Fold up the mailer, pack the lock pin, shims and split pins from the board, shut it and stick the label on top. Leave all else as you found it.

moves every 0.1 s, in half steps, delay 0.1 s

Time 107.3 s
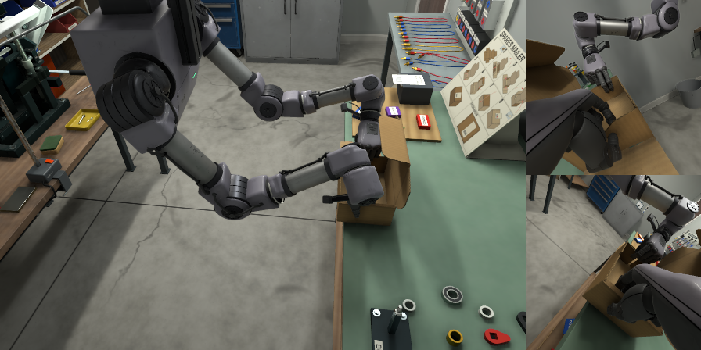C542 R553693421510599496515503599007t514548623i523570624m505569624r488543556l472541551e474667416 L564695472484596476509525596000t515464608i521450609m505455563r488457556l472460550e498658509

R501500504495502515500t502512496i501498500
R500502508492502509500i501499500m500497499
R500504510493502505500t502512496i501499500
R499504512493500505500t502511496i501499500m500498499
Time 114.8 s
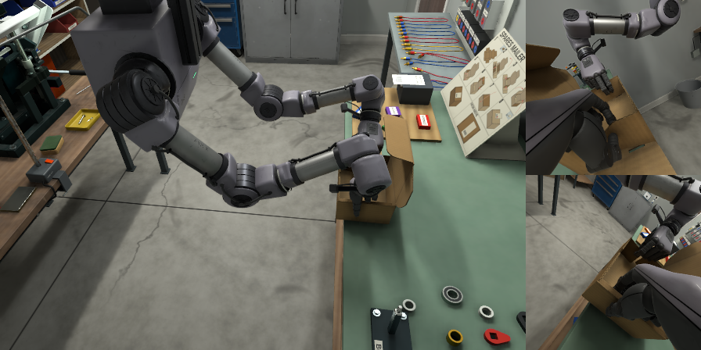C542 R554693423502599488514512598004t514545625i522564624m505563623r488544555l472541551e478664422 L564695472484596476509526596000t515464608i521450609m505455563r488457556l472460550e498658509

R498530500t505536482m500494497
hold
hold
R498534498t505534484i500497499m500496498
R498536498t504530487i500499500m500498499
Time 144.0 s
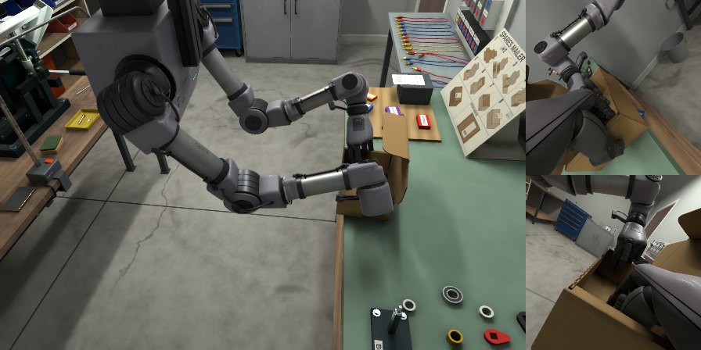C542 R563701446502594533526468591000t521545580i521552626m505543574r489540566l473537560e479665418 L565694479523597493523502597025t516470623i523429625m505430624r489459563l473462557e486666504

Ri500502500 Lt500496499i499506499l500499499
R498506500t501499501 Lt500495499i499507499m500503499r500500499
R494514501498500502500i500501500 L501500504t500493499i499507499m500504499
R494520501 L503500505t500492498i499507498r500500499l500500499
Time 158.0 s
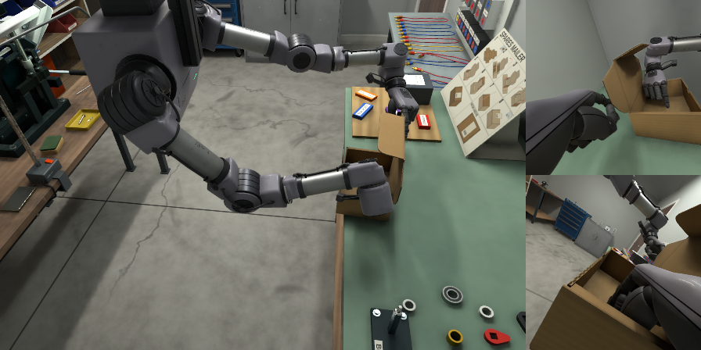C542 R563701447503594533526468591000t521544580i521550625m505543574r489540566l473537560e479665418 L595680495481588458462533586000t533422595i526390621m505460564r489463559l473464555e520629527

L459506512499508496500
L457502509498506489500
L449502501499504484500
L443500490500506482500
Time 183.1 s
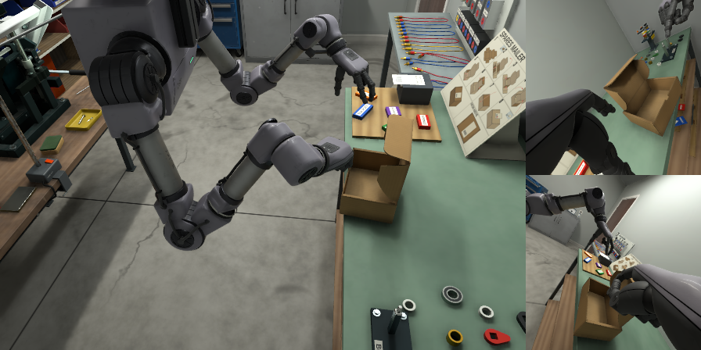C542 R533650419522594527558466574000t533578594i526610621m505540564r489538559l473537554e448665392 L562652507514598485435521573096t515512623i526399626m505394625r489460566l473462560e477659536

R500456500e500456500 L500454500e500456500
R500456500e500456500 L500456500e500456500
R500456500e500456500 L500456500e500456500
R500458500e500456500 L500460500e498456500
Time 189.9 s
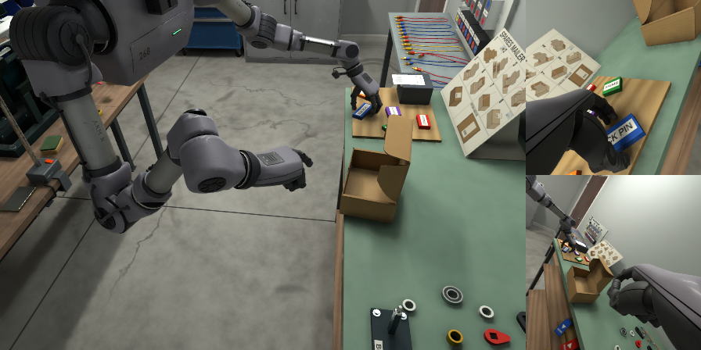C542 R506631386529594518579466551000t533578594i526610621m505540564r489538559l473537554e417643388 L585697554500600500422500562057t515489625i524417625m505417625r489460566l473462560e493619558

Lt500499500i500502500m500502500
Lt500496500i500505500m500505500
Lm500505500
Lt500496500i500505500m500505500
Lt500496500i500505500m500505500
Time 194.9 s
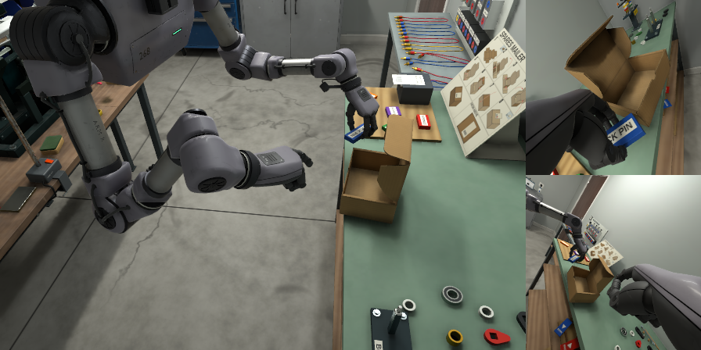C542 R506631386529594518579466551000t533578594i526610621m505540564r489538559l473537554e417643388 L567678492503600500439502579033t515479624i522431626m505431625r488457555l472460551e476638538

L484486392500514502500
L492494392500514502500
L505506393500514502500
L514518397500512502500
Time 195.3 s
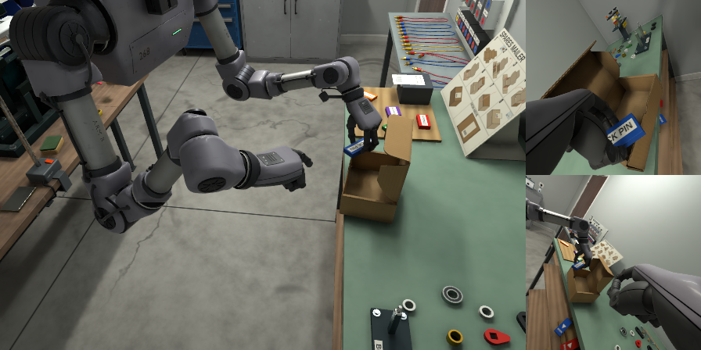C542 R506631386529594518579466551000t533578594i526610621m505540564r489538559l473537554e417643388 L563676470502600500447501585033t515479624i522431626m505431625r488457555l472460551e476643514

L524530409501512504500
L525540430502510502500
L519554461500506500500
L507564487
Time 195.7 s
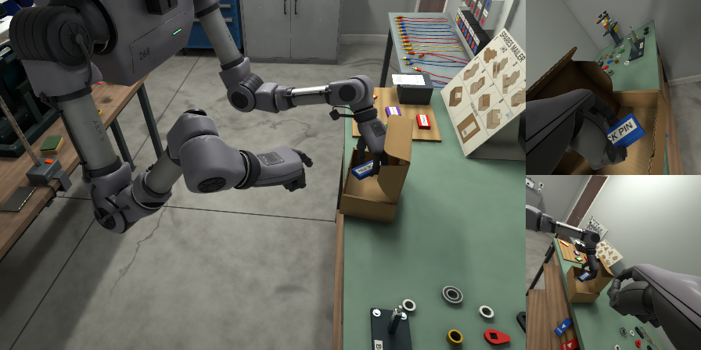C542 R506631386529594518579466551000t533578594i526610621m505540564r489538559l473537554e417643388 L568681452500600500454500589033t515479624i522431626m505431625r488457555l472460551e482640496

L500570500
L500568502
L500548500
L500528502
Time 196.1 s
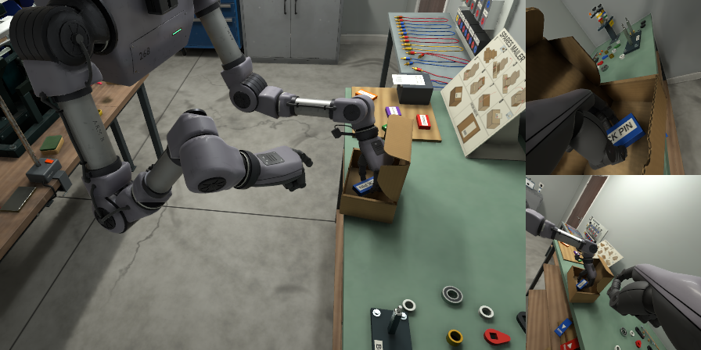C542 R506631386529594518579466551000t533578594i526610621m505540564r489538559l473537554e417643388 L568695450500600500455500589033t515479624i522431626m505431625r488457555l472460551e483639494

L500516502
L500514502
L500508500
hold
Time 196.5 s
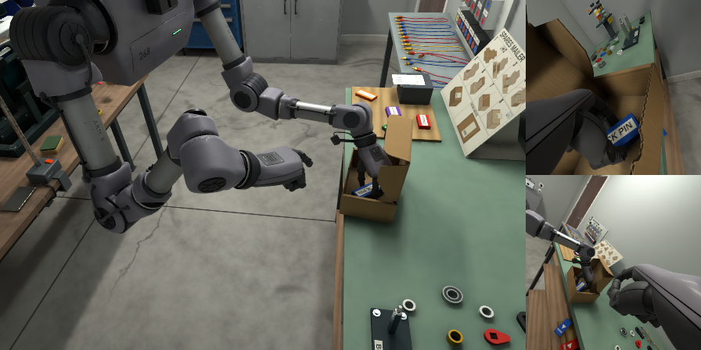C542 R506631386529594518579466551000t533578594i526610621m505540564r489538559l473537554e417643388 L568699450500600500455500589033t515479624i522431625m505431625r488457555l472460551e484639494

Lm500505499
hold
Lt501490498i500505498m500503499
Lt500497500i500502500m500501500
Lt500501500i500499500m500499500
L500502500
L500494500i500499500m500499500
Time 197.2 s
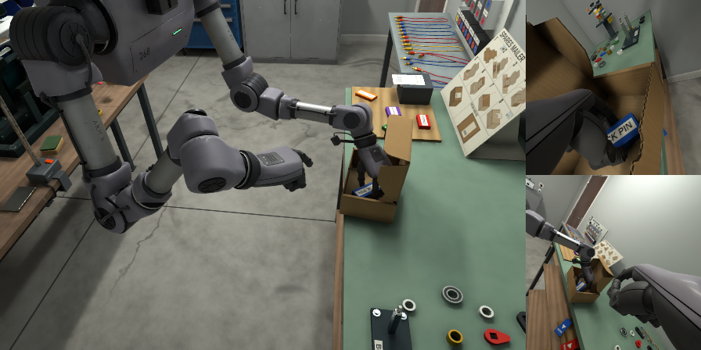C542 R506631386529594518579466551000t533578594i526610621m505540564r489538559l473537554e417643388 L568700450500600500455500589036t515481625i523430625m505430625r488457555l472460551e484639494

L500460500t500501500i500499500m500499500
L498426502t500503500i500497500m500497500
L493408503t500506500i501492500m500493500r500501503l500501502
L482412506t500508500i501489500m500490500r500503506l500501504
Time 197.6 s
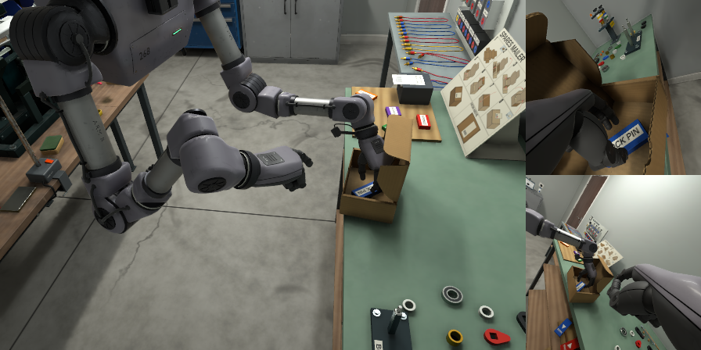C542 R506631386529594518579466551000t533578594i526610621m505540564r489538559l473537554e417643388 L568690450500600500455500589041t515483624i523427625m505427625r488457555l472460551e483639495

L457428519500498502500t500509500i501489500m500489500r500502508l500501505
L439450536500492502500t500510500i501489500m500489500l500501505
L447476558500480500500t500511500i501490500m500489500r500500504l500501504
L472500572500468500500t500507500
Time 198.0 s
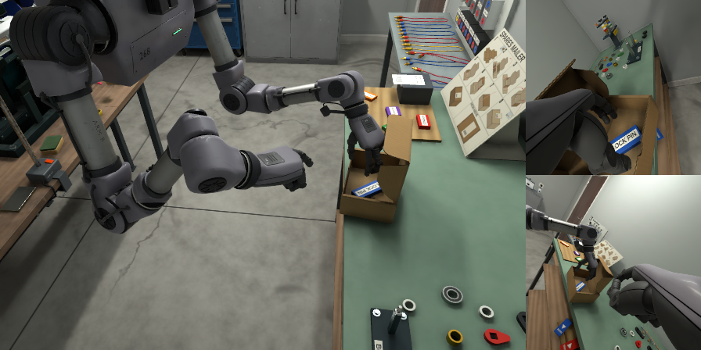C542 R506631386529594518579466551000t533578594i526610621m505540564r489538559l473537554e417643388 L559676455500600499451501587067t515495625i524412626m505413625r489459564l473462557e475642497

L493508580500462500500t500502500r500500502
L504510577500460500500
L515510573500460500500
L524510569500460500500
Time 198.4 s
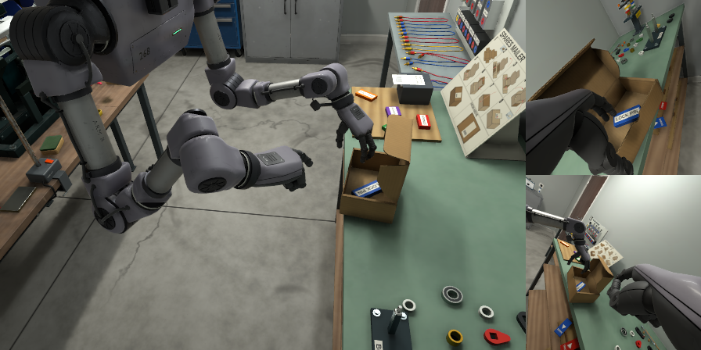C542 R506631386529594518579466551000t533578594i526610621m505540564r489538559l473537554e417643388 L558678471501600499430501571076t515499625i525408626m505408625r489460566l473462559e466645509

L535508567500460500500
L540508564500460498500
L546506561500460498500
L549508560500460500500
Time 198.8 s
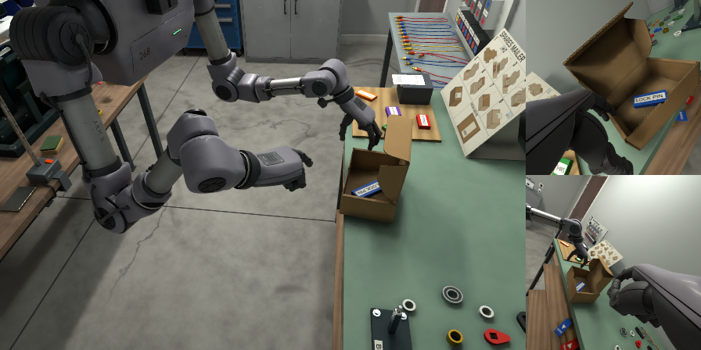C542 R506631386529594518579466551000t533578594i526610621m505540564r489538559l473537554e417643388 L566680486501600499411501545076t515499625i525408626m505408625r489460566l473462559e468644521

L555506559500460500500
L556506555500462500500
L558506553502462500500
L562506554502460498500
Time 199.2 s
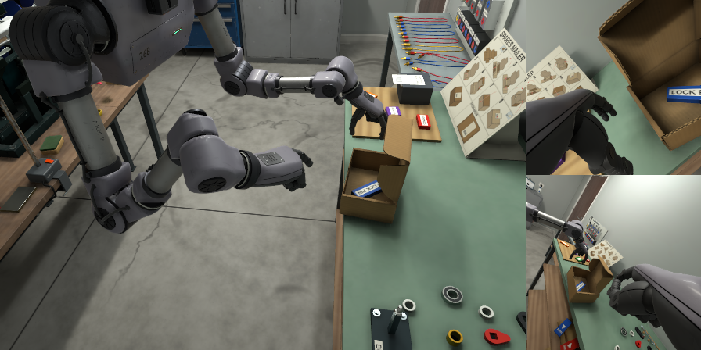C542 R506631386529594518579466551000t533578594i526610621m505540564r489538559l473537554e417643388 L576681496501600499402501522076t515499625i525408626m505408625r489460566l473462559e473643524

L562506554502460498500
L560506556500460500500
L558506553500462500500
L560506554502460500500
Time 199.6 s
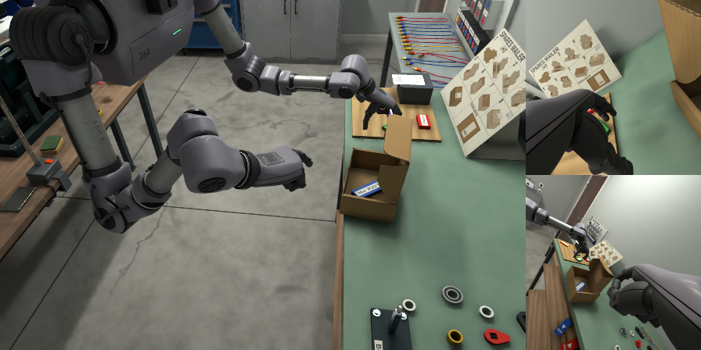C542 R506631386529594518579466551000t533578594i526610621m505540564r489538559l473537554e417643388 L590682509501600499400500490076t515499625i525408626m505408625r489460566l473462559e486639524

L558506555502460500500
L555506557502460500500
L553508558500460500500
L548506553500464500500
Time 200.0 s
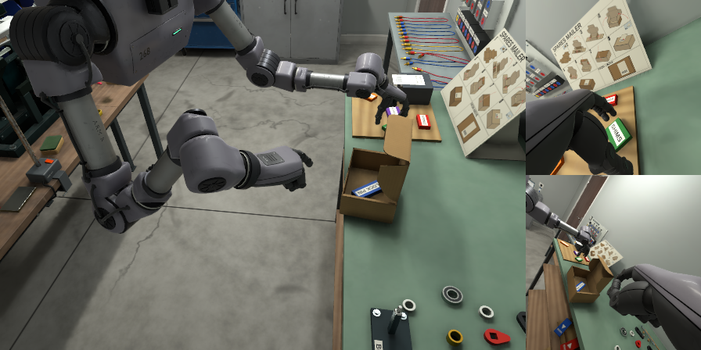C542 R506631386529594518579466551000t533578594i526610621m505540564r489538559l473537554e417643388 L600683519500600500406500466076t515499625i525408626m505408625r489460566l473462559e494635522

L530504533502478500500
L510502512502490500500
L498502500
hold
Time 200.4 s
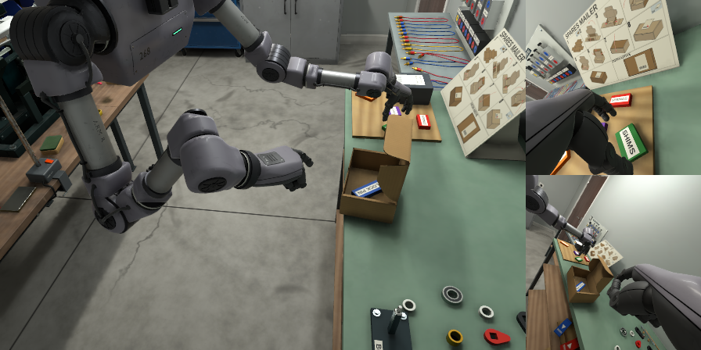C542 R506631386529594518579466551000t533578594i526610621m505540564r489538559l473537554e417643388 L605684525500600500412500453076t515499625i525408626m505408625r489460566l473462559e502630520

L502504498
L502528498500504500500
L501554496500506498500
L500562498
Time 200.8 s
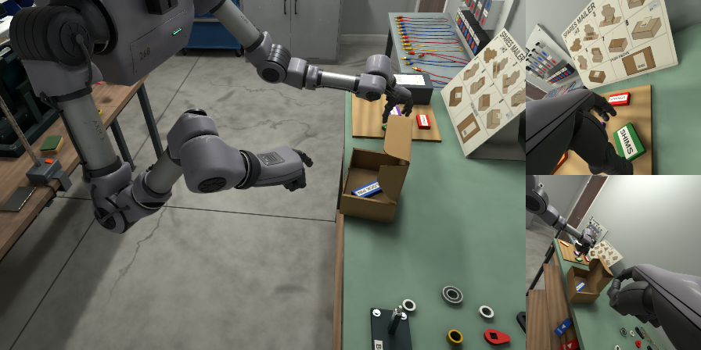C542 R506631386529594518579466551000t533578594i526610621m505540564r489538559l473537554e417643388 L606688525500600500411500455076t515499625i525408626m505408625r489460566l473462559e502630519

L500554498
L500530500
L498512500500500500500
L500500500
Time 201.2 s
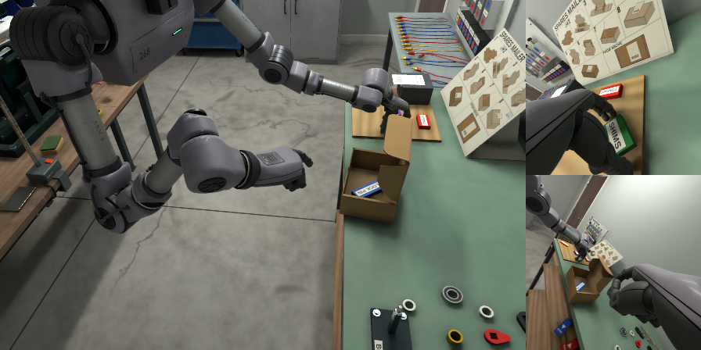C542 R506631386529594518579466551000t533578594i526610621m505540564r489538559l473537554e417643388 L606697525500600500410500455076t515499625i525408626m505408625r489460566l473462559e504629516

hold
Lt500499500i500501500m500502500
Lt500496500i500504500m500505500
L500502500i500504500m500505500
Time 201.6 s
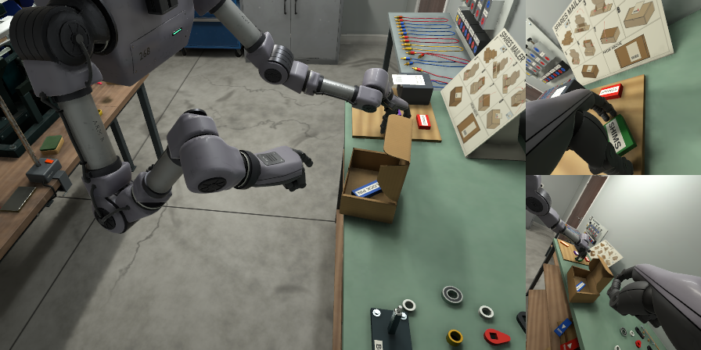C542 R506631386529594518579466551000t533578594i526610621m505540564r489538559l473537554e417643388 L606697525500600500410500456075t515498625i525409626m505409625r489460566l473462559e504629516

Lt500496500i500504500m500505500
Lt500496500i500505500m500505500
Lt500496500m500505500
Lt500496500i500505500m500505500
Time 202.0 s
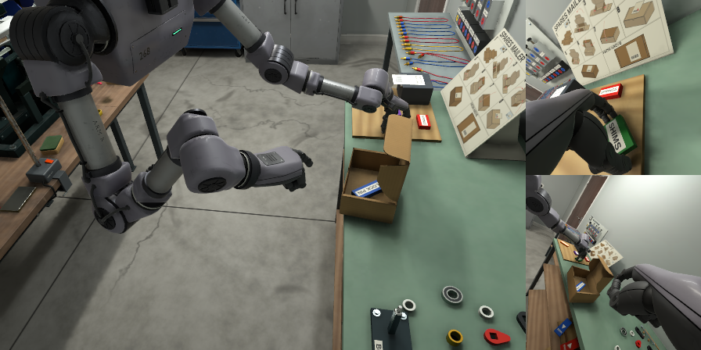C542 R506631386529594518579466551000t533578594i526610621m505540564r489538559l473537554e417643388 L606697525500600500410500456063t515493625i524415625m505415625r489460566l473462559e504629516

Lt500496500i500505500m500505500
Lt500496500i500505500m500505500
Lt500501500i500501500m500499500
Lt500495500i500501500m500501500
Lt501489499i500503499m500504499r500500497l500500498
Lt501486499i500506500m500507499
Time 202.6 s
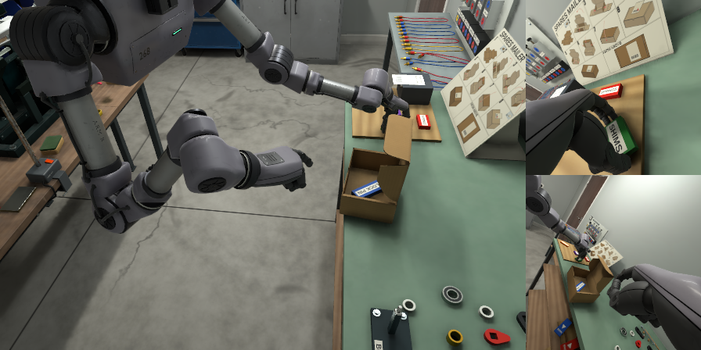C542 R506631386529594518579466551000t533578594i526610621m505540564r489538559l473537554e417643388 L606697525500600500410500456058t515492625i524419626m505419625r489460566l473462559e504629516

Lr500500497l500500497
Lt500487499i499508500m500509499r500500497
L500502500l500500498
Lr500500497l500500498
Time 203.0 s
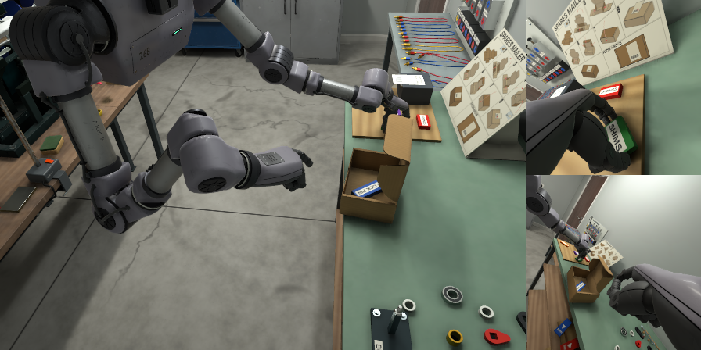C542 R506631386529594518579466551000t533578594i526610621m505540564r489538559l473537554e417643388 L606697525500600500410500456055t515489624i524419626m505420625r489459562l473462556e504629516

hold
Lt501486499m500507498r500499497l500499498
L500504500
hold
L498504500r500499498l500499498
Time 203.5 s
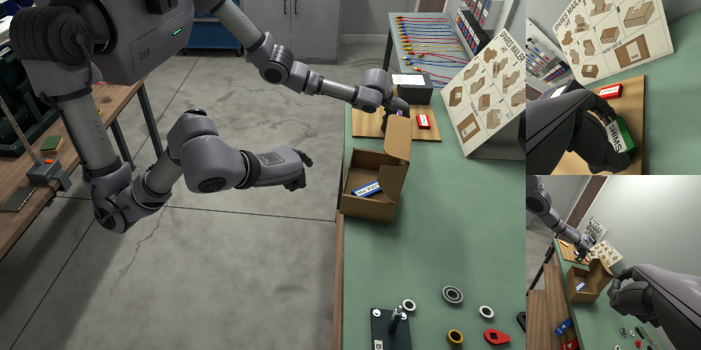C542 R506631386529594518579466551000t533578594i526610621m505540564r489538559l473537554e417643388 L606697525501600500410501456055t515490624i523420626m505420625r488459558l473461553e504629516

hold
hold
L498502500
L498488500
L498472500
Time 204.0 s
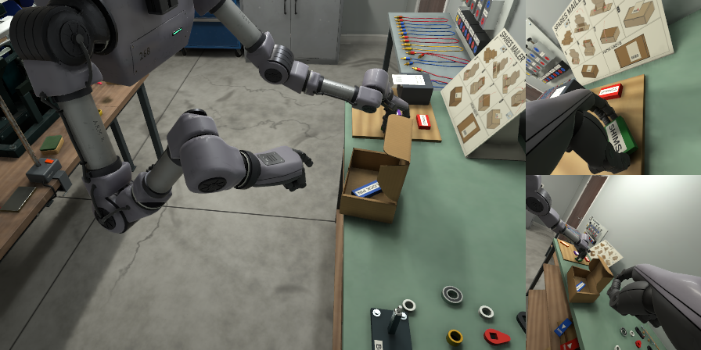C542 R506631386529594518579466551000t533578594i526610621m505540564r489538559l473537554e417643388 L606697525500600500410500455055t515490624i523420626m505420625r488458556l472461551e504629516

L500458500
L502458500
L500474500
L500490500
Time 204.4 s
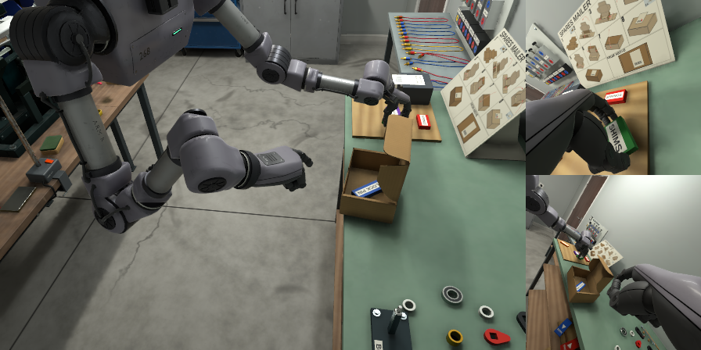C542 R506631386529594518579466551000t533578594i526610621m505540564r489538559l473537554e417643388 L606689525501600500410501456055t515490624i523420626m505420625r488458556l472461551e502630518

hold
hold
L484496478500516500500
L465492456500532498500
L449492444500540498500
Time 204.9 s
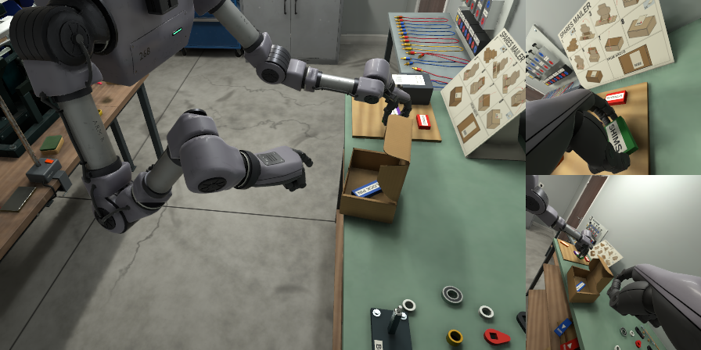C542 R506631386529594518579466551000t533578594i526610621m505540564r489538559l473537554e417643388 L605688523500600500409500459055t515490624i523420626m505420625r488458556l472461551e501631519

L445492443500540500500
L446488447500538500500
L442486447498540500500
L441488451498538500500
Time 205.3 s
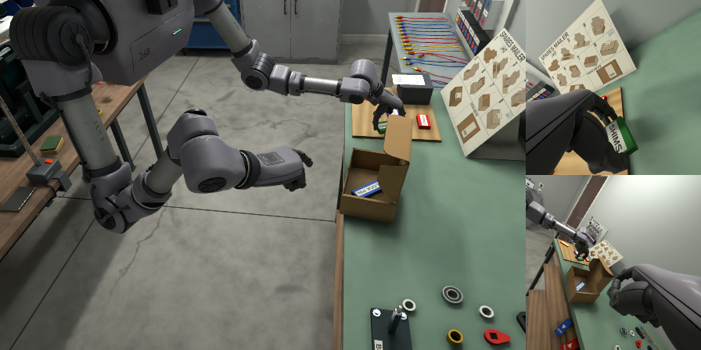C542 R506631386529594518579466551000t533578594i526610621m505540564r489538559l473537554e417643388 L594686512502600501401502486055t515490624i523420626m505420625r488458556l472461551e489638522

L439486452500538500500
L439484450500540500500
L441484451500540500500
L441484449498540500500
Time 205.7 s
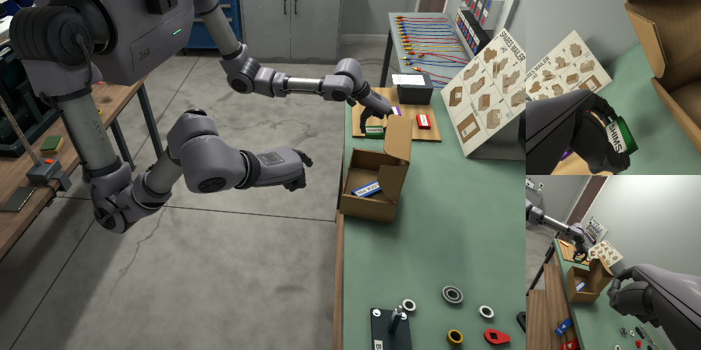C542 R506631386529594518579466551000t533578594i526610621m505540564r489538559l473537554e417643388 L582683502503600500401502513055t515490624i523420626m505420625r488458556l472461551e478641525

L444484447498538500500
L446484446500538502500
L451484442500540502500
L460484438500540502500
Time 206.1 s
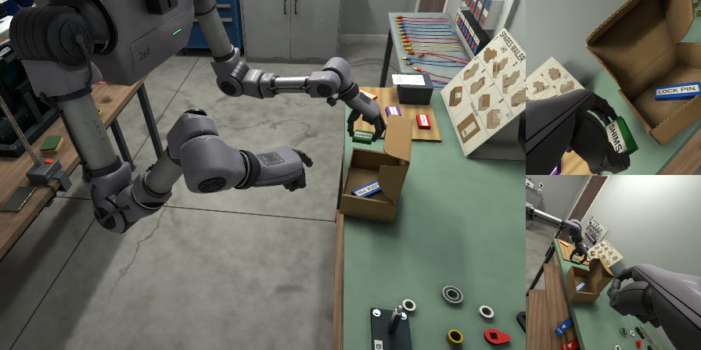C542 R506631386529594518579466551000t533578594i526610621m505540564r489538559l473537554e417643388 L568680489503600500410503543055t515490624i523420626m505420625r488458556l472461551e469644523

L466488438500538502500
L476490431500538502500
L485496427502540502500
L497502420502540502500
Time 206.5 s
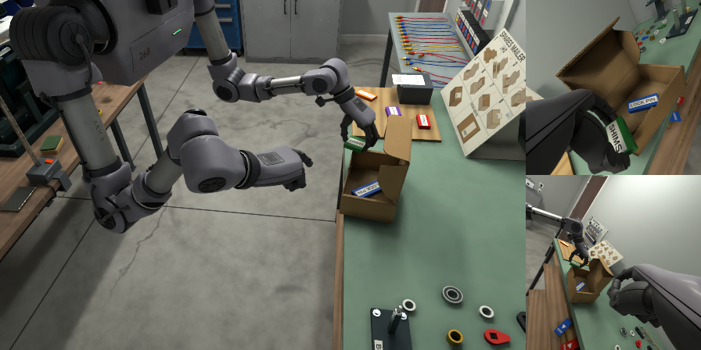C542 R506631386529594518579466551000t533578594i526610621m505540564r489538559l473537554e417643388 L562678478502600499423502564055t515490624i523420626m505420625r488458556l472461551e468645517

L508508416502538502500
L521516410500538502500
L531526415500534502500
L529536433500526500500
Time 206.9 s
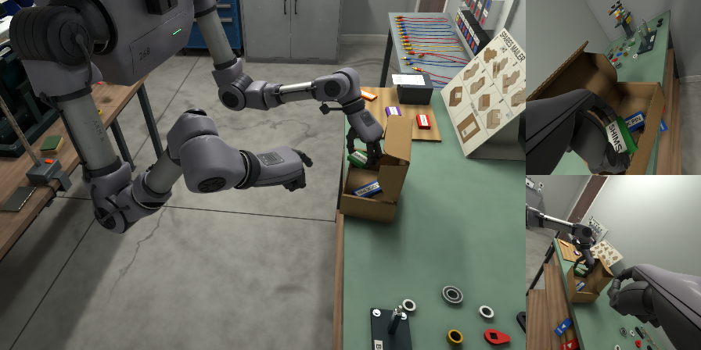C542 R506631386529594518579466551000t533578594i526610621m505540564r489538559l473537554e417643388 L564680458500600500447500585055t515490624i523420626m505420625r488458556l472461551e478642499

L522542456500516500500
L510558482
L503562495500502500500
L498550500t502486499m500506499r500499500l500499500
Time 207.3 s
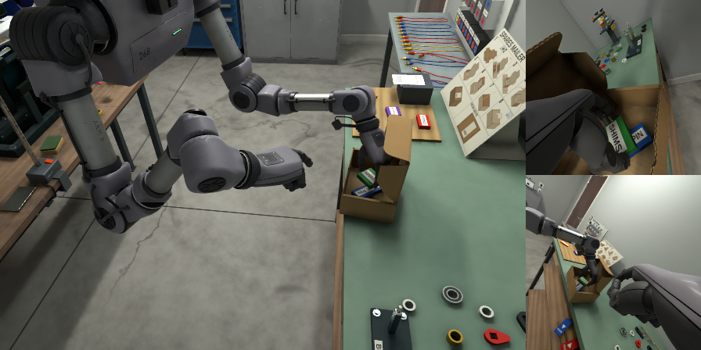C542 R506631386529594518579466551000t533578594i526610621m505540564r489538559l473537554e417643388 L568688450500600500456500590055t515490624i523420626m505420625r488458556l472461551e483639494

L500526500
L502516500
L500514502
hold
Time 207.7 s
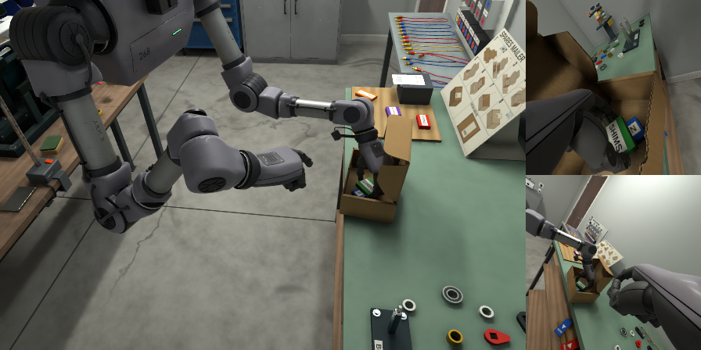C542 R506631386529594518579466551000t533578594i526610621m505540564r489538559l473537554e417643388 L569696450500600500456500590055t516490624i523420626m505420625r488457556l472460551e483639494

hold
L498508502
hold
Lt500489499i500505499m500505499
Lt500496500i500502500m500502500
L498506502t500501500i500499500m500499500
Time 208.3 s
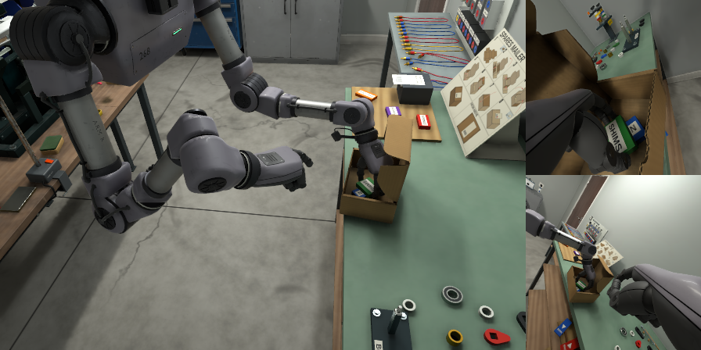C542 R506631386529594518579466551000t533578594i526610621m505540564r489538559l473537554e417643388 L569696450500600500456500590055t516491624i523420625m505421625r488457556l472460551e483639494

hold
L498502502i500499500m500499500
Lt500501500i500499500m500499500
Lt500503500i500497500m500497500
Lt500506500i501492500m500492500r500501503l500501502
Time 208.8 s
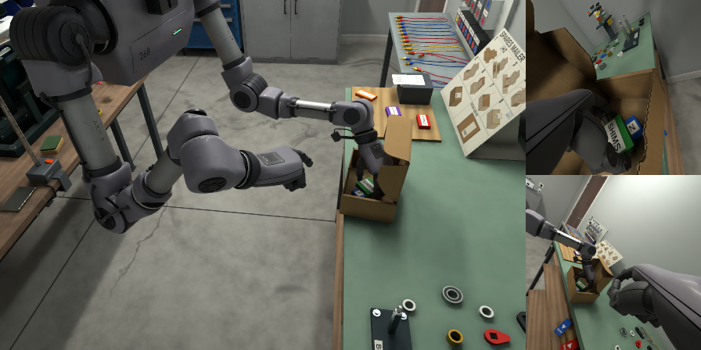C542 R506631386529594518579466551000t533578594i526610621m505540564r489538559l473537554e417643388 L568697450500600500456500590061t515493624i524417626m505418625r488457556l472460551e483639495

Lt500508500i501490500m500490500r500502506l500501504
Lt500505500m500492500r500503507l500501504
Lr500502506l500501504
Lr500501504l500501504
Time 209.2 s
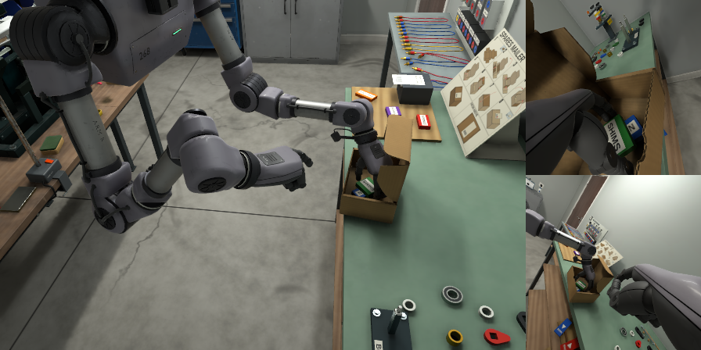C542 R506631386529594518579466551000t533578594i526610621m505540564r489538559l473537554e417643388 L568697450500600500456500590077t515500624i525408626m505407625r489460563l473461556e483639495

Ll500501503
Ll500501502
L500492500t500499500r500500501
L500462500
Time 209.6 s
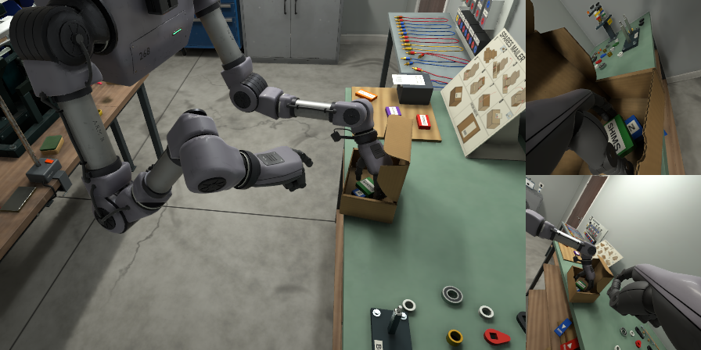C542 R506631386529594518579466551000t533578594i526610621m505540564r489538559l473537554e417643388 L568696450500600500456500590078t515500624i525407626m505407625r489460565l473462559e483639495

L498430502
L482416506
L464422515500498500500
L453446537500492500500
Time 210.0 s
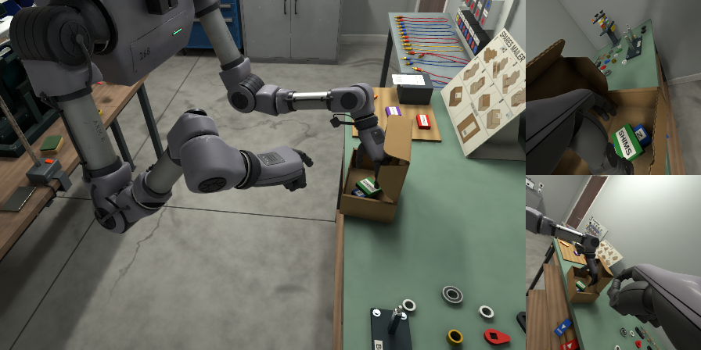C542 R506631386529594518579466551000t533578594i526610621m505540564r489538559l473537554e417643388 L566682451501600500456500590077t515499624i525407626m505407625r489460566l473462559e481640495

L458468561500484500500
L480488586500474502500
L501500598500466502500
L515504601500462500500
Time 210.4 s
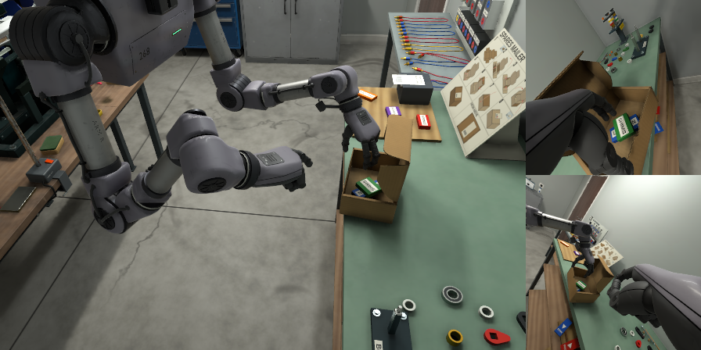C542 R506631386529594518579466551000t533578594i526610621m505540564r489538559l473537554e417643388 L560677464501600500443500582077t515499624i525407626m505407625r489460566l473462559e472644504

L517506600500460500500
L520506596500460500500
L524508597500460500500
L525506593500462500500
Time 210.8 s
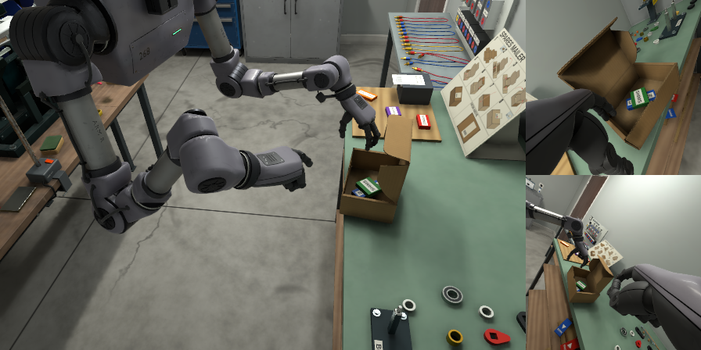C542 R506631386529594518579466551000t533578594i526610621m505540564r489538559l473537554e417643388 L563678485500600500423500563077t515499624i525407626m505407625r489460566l473462559e470643523

L527506594500462500500
L527506592502462498500
L528506590502460498500
L530506590500460500500
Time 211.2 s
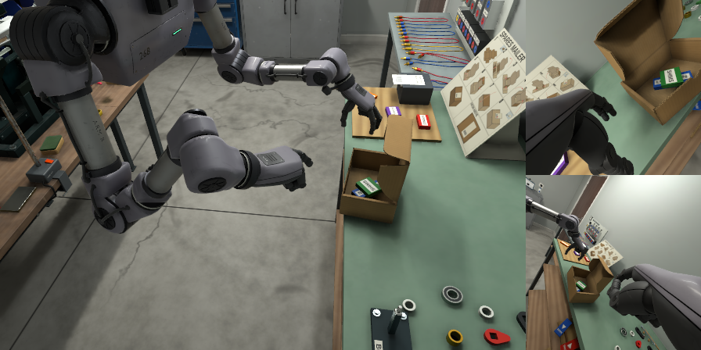C542 R506631386529594518579465551000t533578594i526610621m505540564r489538559l473537554e417643388 L569679504500600500408500540077t515499624i525407626m505407625r489460566l473462559e470639539

L532506591500460500500
L532506591500462500500
L530506588500462498500
L530506590502460498500
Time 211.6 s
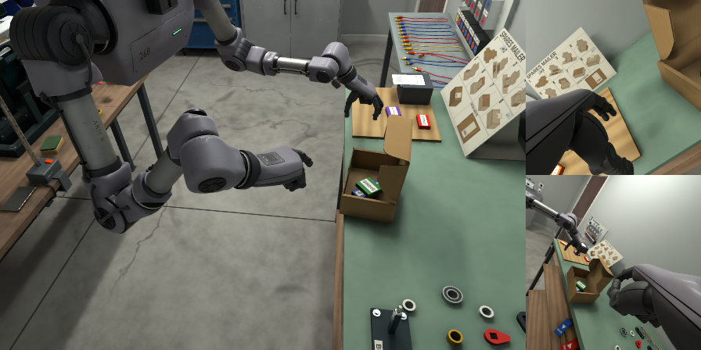C542 R506631386529594518579466551000t533578594i526610621m505540564r489538559l473537554e417643388 L576680525500600500400500509077t515499624i525407626m505407625r489460566l473462559e473633552

L530506588502460500500
L530506588500460500500
L532506591500460500500
L530506590502462498500
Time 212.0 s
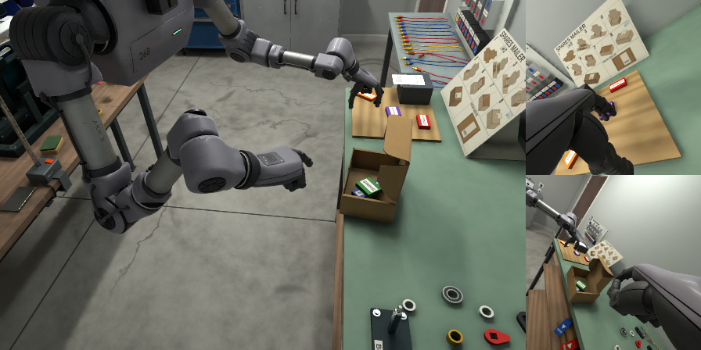C542 R506631386529594518579466551000t533578594i526610621m505540564r489538559l473537554e417643388 L582682544500600500402500481077t515499624i525407626m505407625r489460566l473462559e478628557

L530504590502462498500
L528506590500462500500
L527504592500460500500
L527506592502460500500
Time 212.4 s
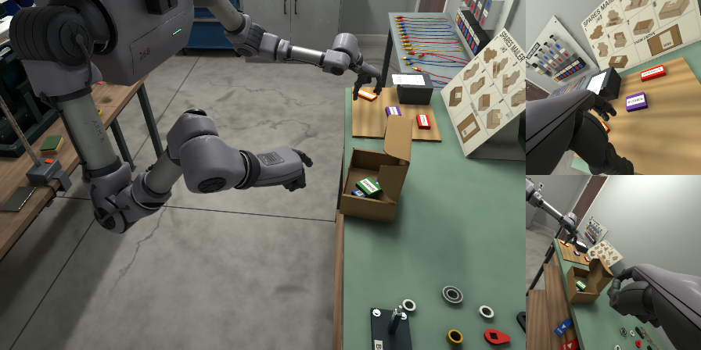C542 R506631386529594518579466551000t533578594i526610621m505540564r489538559l473537554e417643388 L588683560500600500409500458077t515499624i525407626m505407625r489460566l473462559e482626558

L526506589502462500500
L525506585502464500500
L522504576502468498500
L515504546502480498500
